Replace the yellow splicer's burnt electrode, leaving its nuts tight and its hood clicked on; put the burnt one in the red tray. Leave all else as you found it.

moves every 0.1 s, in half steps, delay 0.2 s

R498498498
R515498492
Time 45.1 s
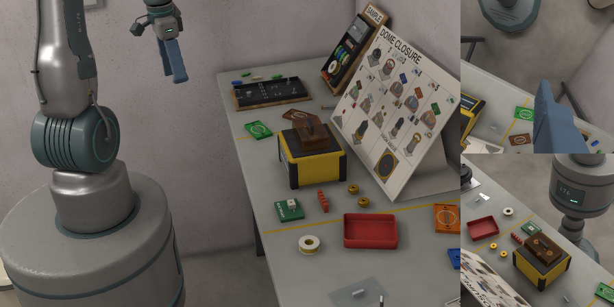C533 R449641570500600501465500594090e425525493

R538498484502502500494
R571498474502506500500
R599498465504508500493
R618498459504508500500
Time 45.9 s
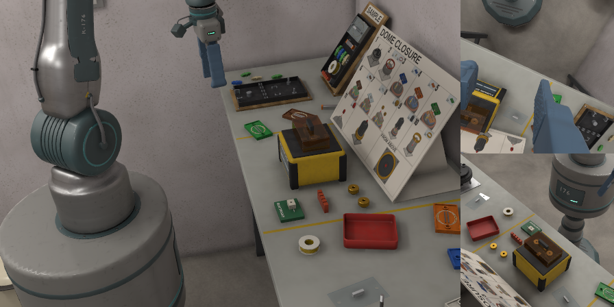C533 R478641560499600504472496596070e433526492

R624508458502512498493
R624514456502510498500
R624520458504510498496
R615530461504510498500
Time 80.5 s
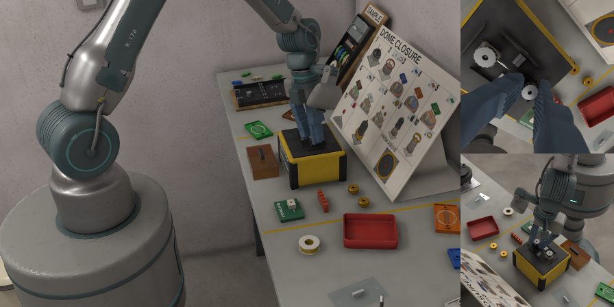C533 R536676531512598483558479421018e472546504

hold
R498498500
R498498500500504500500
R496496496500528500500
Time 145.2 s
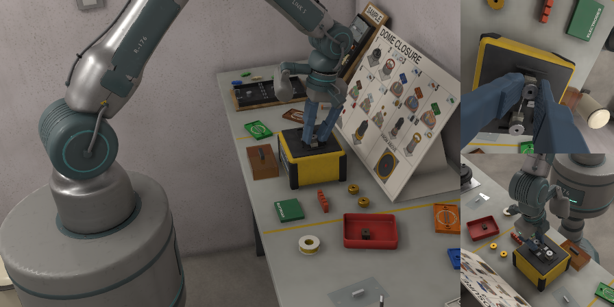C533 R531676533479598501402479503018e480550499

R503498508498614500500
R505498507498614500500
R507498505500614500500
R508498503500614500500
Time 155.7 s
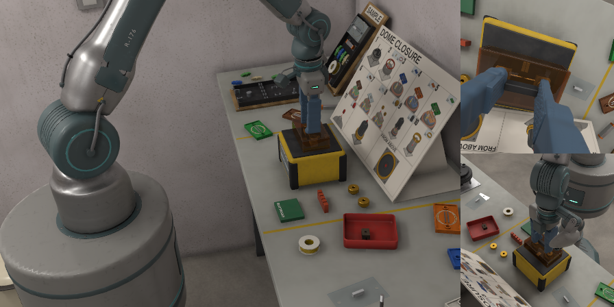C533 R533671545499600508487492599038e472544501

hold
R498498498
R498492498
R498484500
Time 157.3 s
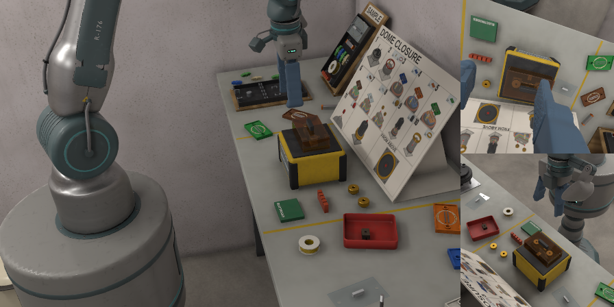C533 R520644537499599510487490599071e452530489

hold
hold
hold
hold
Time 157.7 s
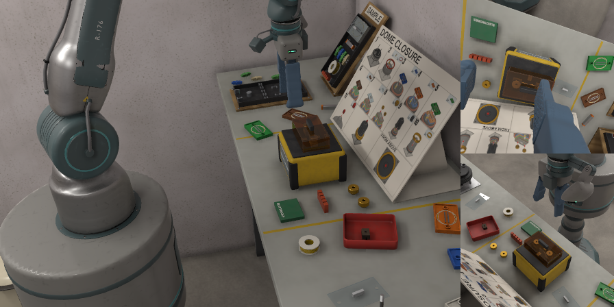C533 R520644537499600510487490599071e452530489

hold
hold
hold
hold
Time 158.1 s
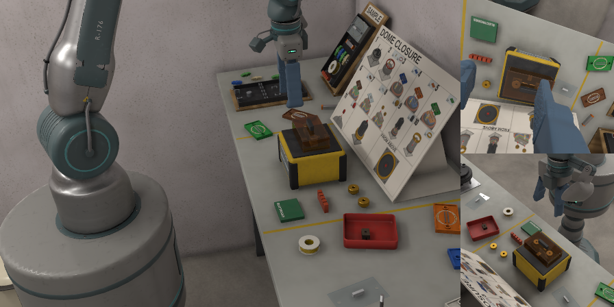C533 R520644537499600510487490599071e452530489

done
